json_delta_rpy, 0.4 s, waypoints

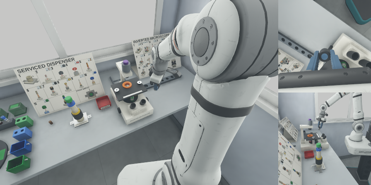R 507 -17 1044, 19 -6 -98, -82 54 -19, 28. Base. Camera 4 141 1525, 69 -8 -72, -11 -99 0

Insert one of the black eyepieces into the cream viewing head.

{"arm": {"position": {"x": -76.9, "y": 64.8, "z": 8.8}, "rotation": {"roll": 4.5, "pitch": -3.8, "yaw": -6.6}, "grip": 0.01}, "base": {"forward": -0.1, "left": 0.0, "turn_left": 0.0}}
